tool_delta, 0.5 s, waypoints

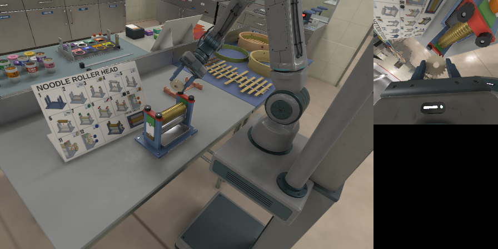R 20 449 805, -56 65 -51, 78 62 -7, 50. Base. Camera 717, 8 63 77, 99 -12 0

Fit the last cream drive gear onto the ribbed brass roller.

R596589396502488552489 B500500500
